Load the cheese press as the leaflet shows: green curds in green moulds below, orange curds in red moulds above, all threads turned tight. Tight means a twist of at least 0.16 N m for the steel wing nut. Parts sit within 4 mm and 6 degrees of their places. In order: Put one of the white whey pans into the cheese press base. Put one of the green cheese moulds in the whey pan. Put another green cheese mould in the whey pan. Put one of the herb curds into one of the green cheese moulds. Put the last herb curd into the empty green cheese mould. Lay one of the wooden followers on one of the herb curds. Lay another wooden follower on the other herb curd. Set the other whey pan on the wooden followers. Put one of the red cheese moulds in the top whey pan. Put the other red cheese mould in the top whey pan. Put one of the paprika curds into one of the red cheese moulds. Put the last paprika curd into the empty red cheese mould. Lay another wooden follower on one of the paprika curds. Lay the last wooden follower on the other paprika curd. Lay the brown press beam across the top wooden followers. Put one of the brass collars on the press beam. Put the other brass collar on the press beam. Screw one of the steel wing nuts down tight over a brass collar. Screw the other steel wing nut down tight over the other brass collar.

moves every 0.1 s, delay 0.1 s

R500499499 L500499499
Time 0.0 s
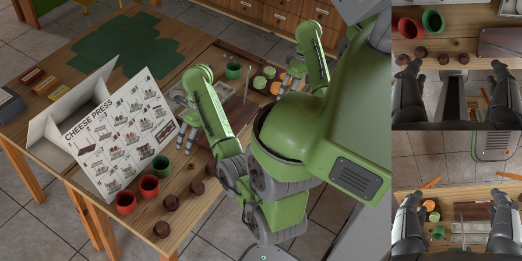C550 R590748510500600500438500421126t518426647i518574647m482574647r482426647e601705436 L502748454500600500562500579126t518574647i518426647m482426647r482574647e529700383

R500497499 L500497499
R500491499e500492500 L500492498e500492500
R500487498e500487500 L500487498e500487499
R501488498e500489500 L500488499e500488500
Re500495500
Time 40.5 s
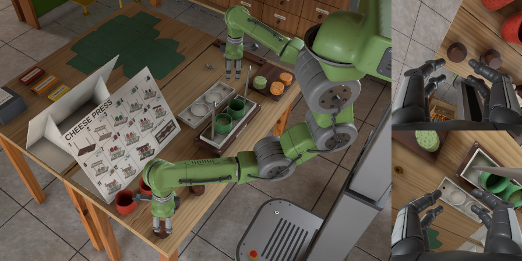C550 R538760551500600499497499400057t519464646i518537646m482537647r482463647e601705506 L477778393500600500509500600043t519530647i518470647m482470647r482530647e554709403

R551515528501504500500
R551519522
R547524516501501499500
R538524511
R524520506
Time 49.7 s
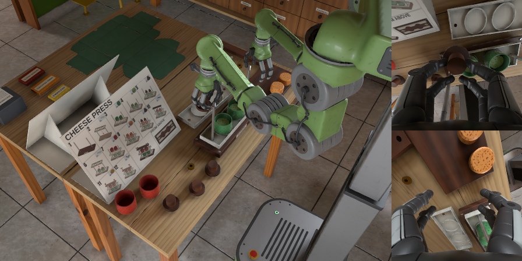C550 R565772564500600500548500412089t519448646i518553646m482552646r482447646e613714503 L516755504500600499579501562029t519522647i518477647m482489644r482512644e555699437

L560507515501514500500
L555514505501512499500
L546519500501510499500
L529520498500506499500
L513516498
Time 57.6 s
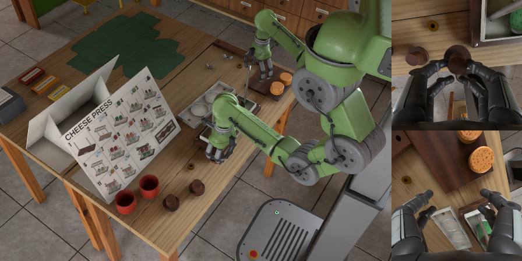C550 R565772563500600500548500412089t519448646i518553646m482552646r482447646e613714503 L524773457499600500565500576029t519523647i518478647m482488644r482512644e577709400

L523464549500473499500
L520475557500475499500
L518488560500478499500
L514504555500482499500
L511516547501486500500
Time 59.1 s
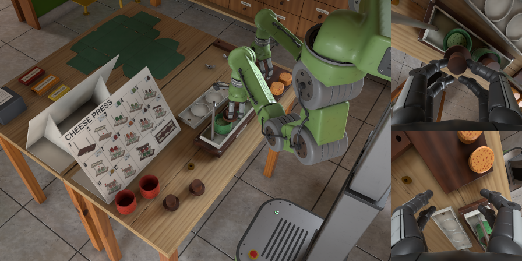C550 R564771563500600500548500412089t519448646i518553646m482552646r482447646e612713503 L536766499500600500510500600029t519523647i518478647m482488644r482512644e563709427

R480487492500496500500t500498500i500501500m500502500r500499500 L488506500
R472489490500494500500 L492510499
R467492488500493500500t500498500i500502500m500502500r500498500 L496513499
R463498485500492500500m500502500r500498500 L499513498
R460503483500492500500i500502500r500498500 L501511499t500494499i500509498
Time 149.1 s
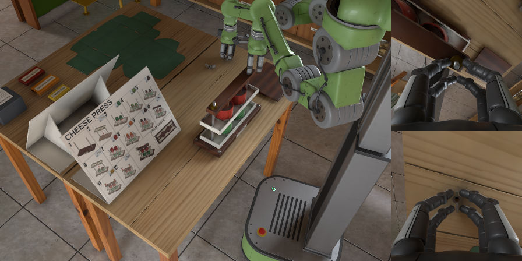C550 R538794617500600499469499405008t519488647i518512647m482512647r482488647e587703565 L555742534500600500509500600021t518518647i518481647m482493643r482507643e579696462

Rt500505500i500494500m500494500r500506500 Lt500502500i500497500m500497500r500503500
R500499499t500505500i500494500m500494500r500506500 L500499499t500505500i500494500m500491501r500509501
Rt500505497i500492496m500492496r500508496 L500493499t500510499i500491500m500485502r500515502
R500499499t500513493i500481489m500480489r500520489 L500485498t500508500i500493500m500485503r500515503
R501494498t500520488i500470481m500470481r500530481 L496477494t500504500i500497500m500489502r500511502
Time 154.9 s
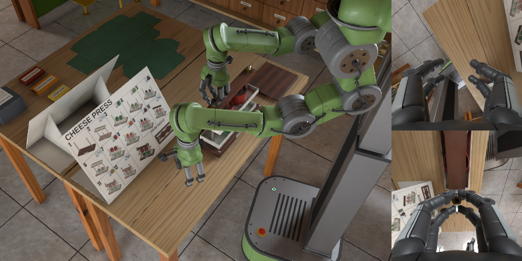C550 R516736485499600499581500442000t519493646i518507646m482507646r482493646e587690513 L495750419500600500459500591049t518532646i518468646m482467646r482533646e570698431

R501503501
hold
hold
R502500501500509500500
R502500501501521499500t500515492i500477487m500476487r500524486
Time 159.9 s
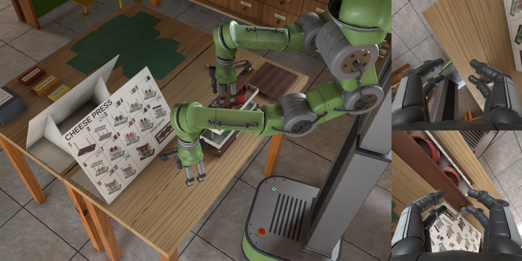C550 R520738489500600500527500404043t518470647i518529646m482528646r482470647e588688514 L495749419500600500459500591049t518532646i518468646m482467646r482533646e570697431

R456499500500496501500m500503500
R470499518499496501500m500501500
R489499530499496501500m500499500
R513499533500496502500
R532499530500496501500i500495500
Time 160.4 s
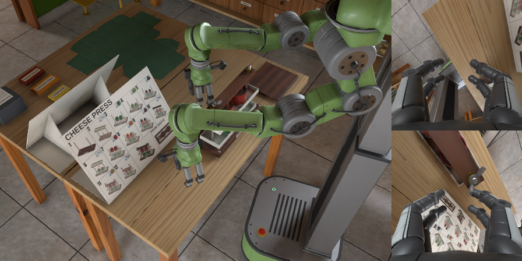C550 R504738494501600500534500406048t518470647i518534647m482531646r482470647e580686516 L495750418500600500459500591049t518532646i518468646m482467646r482533646e571697431

R544500518500496500500i500494499
R545500504500496500500
R531500486501495500500i500499500
R514502474501495499500i500501500
R496502470500496498500m500503501
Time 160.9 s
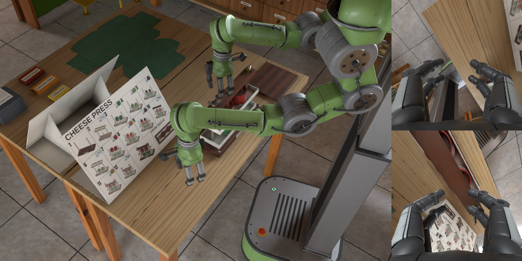C550 R522737498499600500540501408042t518470647i518529646m482527646r482470647e595690519 L495749419500600500459500591049t518532646i518468646m482467646r482533646e570697431

R485501474500497499500m500504501
R483499483500498500500m500504501
R488499490500497500500t500502500i500498500m500501500r500502500
R495499495499486501500t500504499i500495499m500492499r500506499
R500499499499473501500t500509498i500488497m500483496r500513497
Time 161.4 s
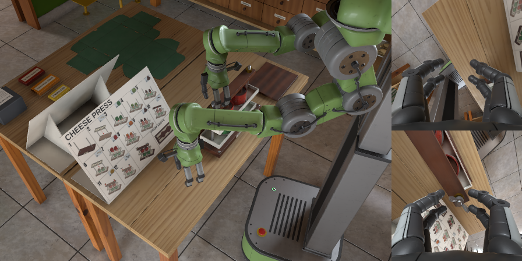C550 R516738486501600501548500412042t518471647i518529646m482532647r482471647e587688513 L495750419500600500459500591049t518532646i518468646m482467646r482533646e570697431

R503500500500464500500t500515496i500479494m500475493r500522493
R503500500500460500500t500514495i500480493m500476491r500521492
R502500499500462500500t500513495i500481492m500476490r500519492
R501499499500467500500t500511495i500486494m500481491r500513494
R501499500500480500500t500514496i500486495m500480492r500514495
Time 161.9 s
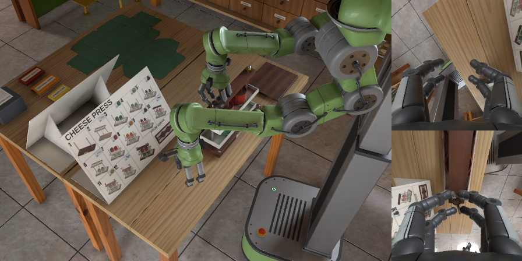C550 R516739485500600501592500460002t518487642i518505638m482510642r482494639e587691513 L495749419500600500459500591049t518532646i518468646m482467646r482533646e570697431

Rt500510498i500490498m500485495r500513496
Rt500509498i500486495m500484494r500516493
Rt500509496i500483492m500482492r500518491
Rt500510495i500483491m500482491r500519490
Rm500483491
R501500500499503500500r500519489
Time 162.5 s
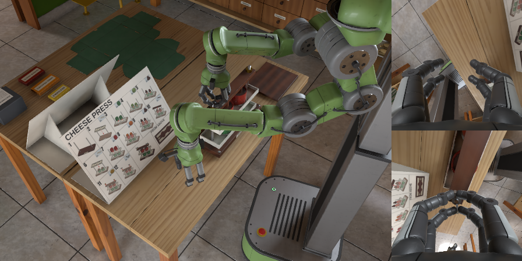C550 R516738485500600501596500471000t518490643i518505641m482508643r482493641e587691513 L495749419500600500459500591049t518532646i518468646m482467646r482533646e570697431

R501500500499517500500
R502500500500532501500
R502499500500536501500r500518490
R502500500500534500500m500481490r500517490
R501500500500530500500i500487492
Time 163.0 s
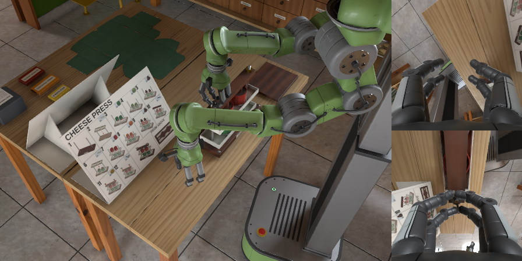C550 R516738485500600500579500438000t518488643i518503640m482510644r482495641e587689513 L495750419500600500459500591049t518532646i518468646m482467646r482533646e570697431

R501499500500525500500
R501500501499515500500r500515491
R501500501i500491494m500477489r500513492
Rr500511493
hold
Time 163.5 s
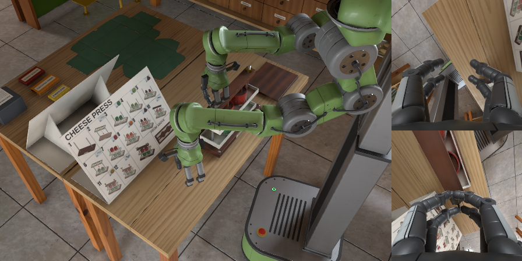C550 R516738485500600500554500416000t517485644i518501639m482514644r482498640e587687513 L495749419500600500459500591049t518532646i518468646m482467646r482533646e570697431

R501500500t501512495i500493496m500481492r500508495
R501500500500500501500t500504499i500498499m500493498r500503499
R501499499500497501500t500499500i500501500m500501500r500499500
R501499499500495500500t500499500i500501500r500499500
R501499500500494500500t500498500i500502500m500502500r500499499
R501499500500493500500t500498500i500502500m500503500r500499499
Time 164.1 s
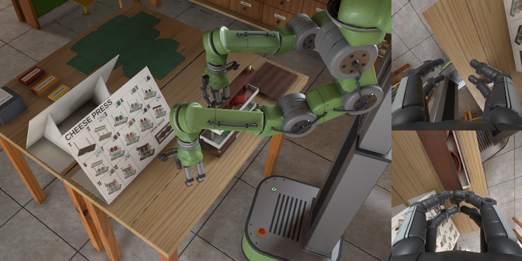C550 R516738485500600500559500419003t517484645i518503640m482515645r482495641e587688513 L495749419500600500459500591049t518532646i518468646m482467646r482533646e570697431

R501498500500493500500t500494501i500509502m500506501r500492501
R501498500499494500500t501489501i500522505m500511501r500479504
R502497501499495501500i500523505m500510501r500477505
R502492502t501494501i500517504m500508501r500483504
R502484502t501498501i500509502r500492502
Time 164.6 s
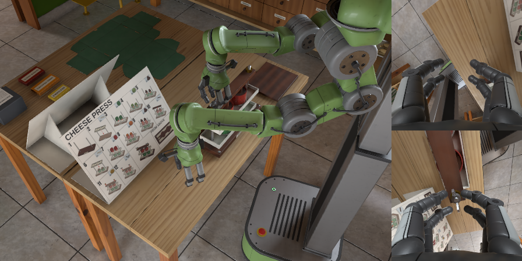C550 R516737485500600500567500426030t518474646i518520644m482524646r482479644e587688513 L495749419500600500459500591049t518532646i518468646m482467646r482533646e570697431

R501478506500501500500t501499501m500503501
R501475514500503499500m500500501r500499501
R501480531500507499500t500503499i500495500m500494499r500504500
R502490548500510500500t500502500i500499501m500498500r500501501
R502505558500511500500t500504499i500496499m500495498r500505499
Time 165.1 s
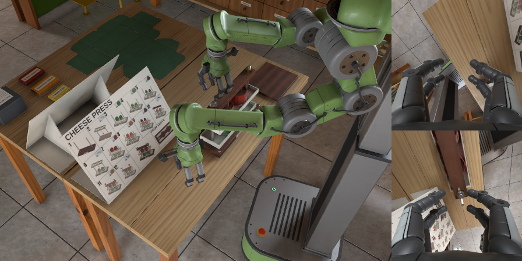C550 R516727494500600500562500422037t519473646i518526646m482526646r482473646e589682518 L495750418500600500459500591049t518532646i518468646m482467646r482533646e570697431

R502517562501512500500t500510498i500488497m500487497r500513497
R502525561501512500500t500501500i500499500m500499500r500502500e506519518 Le499499500
R502529559501512500500t500506499i500491498m500491498r500509498
R502532557501512500500t500498502i500503502m500504502r500497502
R502532556501511500500t500504499i500495499m500495499r500506499
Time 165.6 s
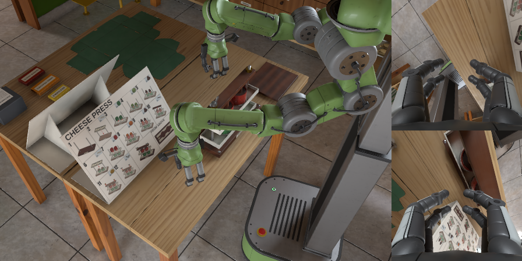C550 R516738526500600499544499410024t519479645i518519645m482518645r482481645e592691528 L495749419500600500459500591049t518532646i518468646m482467646r482533646e570697431

R502532557501512500500t500499501i500502502m500503502r500498502
R501532557501512501500t500504499i500495499m500495499r500505499
R501532558501512501500t500510497i500486495m500487495r500513495
R501532558501513501500t500503501i500498501m500499501r500501501
R501532557501514501500t500502500i500497500m500497500r500504500
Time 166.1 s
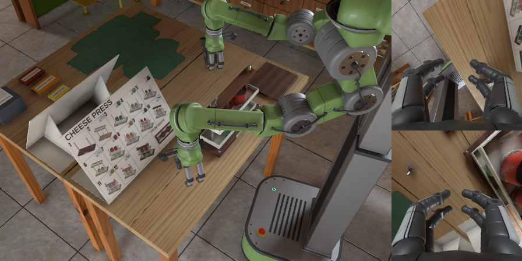C550 R516754554501600499525499403016t519483645i518515645m482514644r482485645e591697535 L495749419500600500459500591049t518532646i518468646m482467646r482533646e570697431

R501532557501514501500t500504499i500493498m500493498r500508498
R501532557501513501500t500499501i500504502m500504502r500497502
R501532556501513501500i500505502m500505502r500495502
R501530552502513501500
R500526545502511501500t500498501
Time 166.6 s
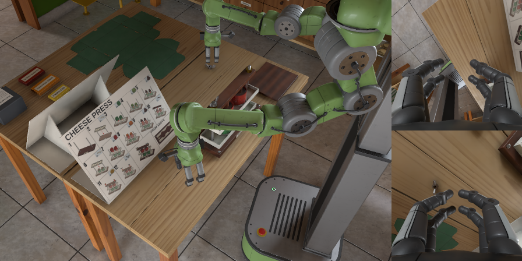C550 R517773587501600499498499400013t519485646i518514646m482514646r482486646e582700551 L495749419500600500459500591049t518532646i518468646m482467646r482533646e571697431

R500519533502508501500r500498500
R500511520501505501500
R501504508
R500500502
hold
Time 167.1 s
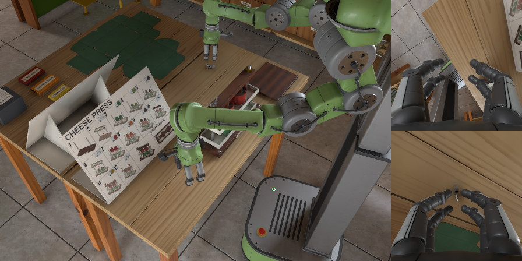C550 R517781600500600499487499401016t519484647i518516646m482516646r482484646e578698558 L495749419500600500459500591049t518532646i518468646m482467646r482533646e571697431

hold
R501500499
hold
hold
hold
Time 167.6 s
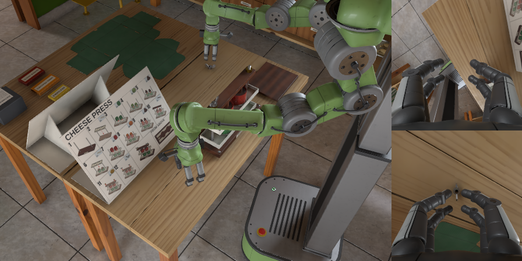C550 R517781600500600500488500401016t519484647i518516646m482516646r482484646e578698558 L495749419500600500459500591049t518532646i518468646m482467646r482533646e571697431

R501499499
R500499498
hold
hold
hold
R501506500500501500500
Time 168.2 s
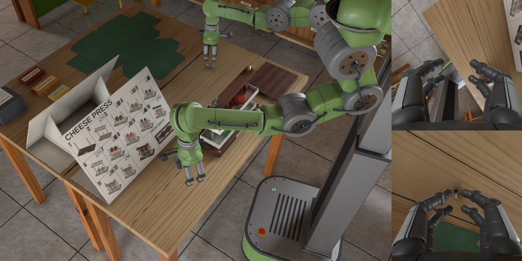C550 R516781599500600500488500401016t519484647i518516646m482516646r482484646e578698557 L495749419500600500459500591049t518532646i518468646m482467646r482533646e571697431

R501514500
R500522499
R500525499t500503500i500498500m500498500r500502500
R500522500t500505500i500496500m500496500r500505500
R501516500t500505500
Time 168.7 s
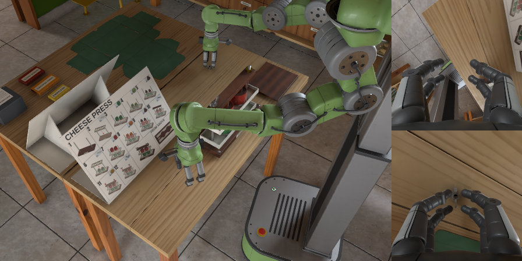C550 R516792599500600499487499401013t519486647i518515646m482515646r482485646e575699560 L495749419500600500459500591049t518532646i518468646m482467646r482533646e571697431

R501508500501501501500t500505500i500496500m500496500r500505500
R501503499t500505500i500495500m500496500r500505500
Rt500505500m500496500r500505500
Rt500505500i500495500m500496500r500505500
Rt500501500i500499500m500495500r500505500
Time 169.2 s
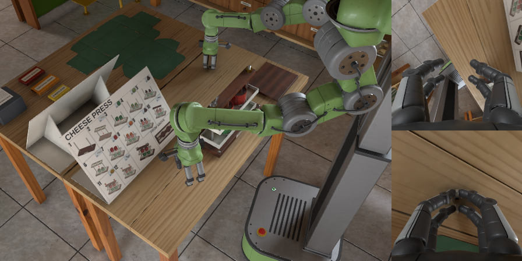C550 R516794599500600500486500401002t519492647i518510647m482510647r482491647e574699560 L495749419500600500459500591049t518532646i518468646m482467646r482533646e571697431

R501498500t500505497i500493497m500494497r500506497
R501492499t500513493i500481490m500482491r500518490
R501483498500499500500t500521488i500471483m500472483r500528482
R502469493500495500500t500522487i500469481m500470481r500530481
R503456486500492500500
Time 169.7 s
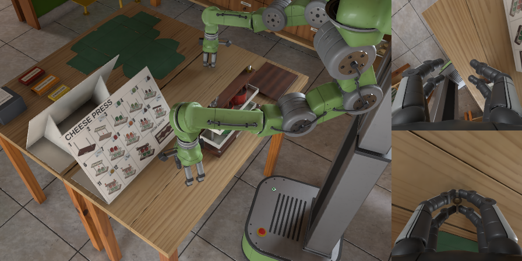C550 R516787598499600500489500401000t519494646i518509646m482508646r482494646e578700557 L495749419500600500459501591049t518532646i518468646m482467646r482533646e571697431

R503446479500487500500
R503442473500483499500m500471482
R503442470499481499500t500520488
R503443468499480499500
R504448465499477499500
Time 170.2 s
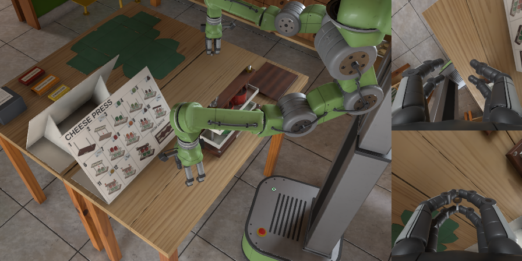C550 R517758584499600501519501402000t519495646i518509646m482508646r482494646e586697547 L495749419500600500459500591049t518532646i518468646m482467646r482533646e570697431

R504456462499475498500e506491485
R504474462499475498500
R503493466499477499500
R503506476499484499500
R502511486499491499500
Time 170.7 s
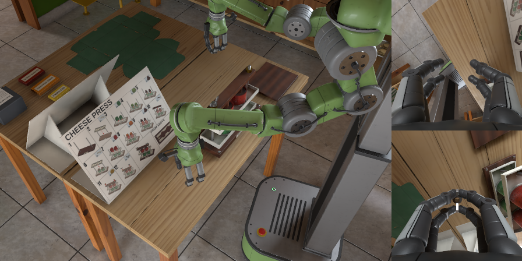C550 R519747567499600501556501417000t519495646i518509646m482508646r482494646e591696539 L495749419500600500459500591049t518532646i518468646m482467646r482533646e570697431

R501508494499496500500
hold
hold
hold
B496501498
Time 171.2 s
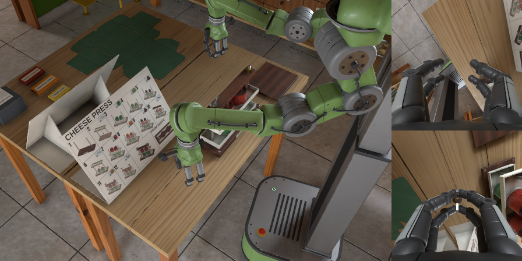C550 R519749565500600500559500419000t519495646i518509646m482508646r482494646e591697539 L495749419500600500459500591049t518532646i518468646m482467646r482533646e570697431

B484504491
B468507483
B456510476
B450512474
R506497497 B452512475
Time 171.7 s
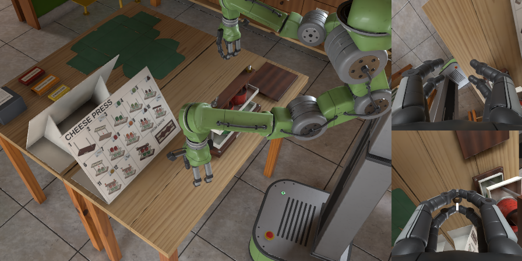C550 R536750563500600500554500416000t519495646i518509646m482508646r482494646e605697533 L504750418500600499464501593049t518532646i518468646m482467646r482533646e579697427

B461509480
B477505487
hold
hold
hold
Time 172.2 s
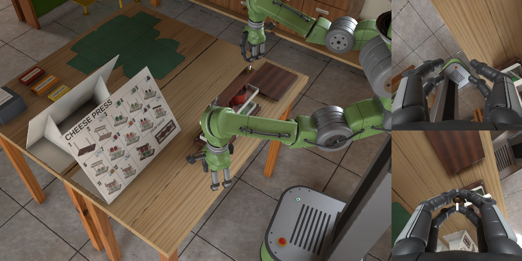C550 R553749559499600500550501413000t519495646i518509646m482508646r482494645e621697526 L513750416500600500468500595049t518532646i518468646m482467646r482533646e589697421

hold
hold
L508497496501499501500
hold
L499500500500500500500
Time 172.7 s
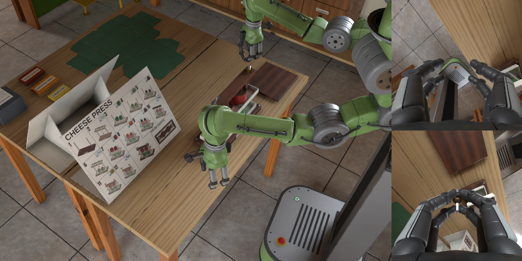C550 R554749559499600500550501413000t519495646i518509646m482508646r482494645e622697525 L514749416500600500468500595049t518532646i518468646m482467646r482533646e590697421

hold
Rt499520489i500469481r500528483
R501496500
R503488497500499501500
R503477491500496501500
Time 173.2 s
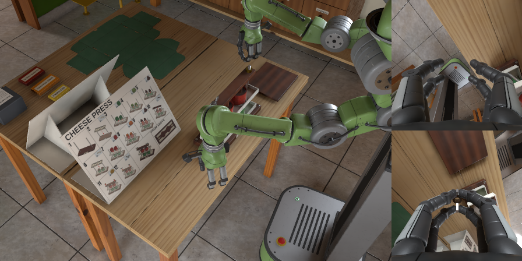C550 R552748559499600500550500413000t518494646i518509646m482508646r482494646e622696525 L513750417500600500468500595049t518532646i518468646m482467646r482533646e590697421

R502465482500492500500
R500459474500488499500
R498459465500483499500
R498469461500480499500
R499486461500480499500
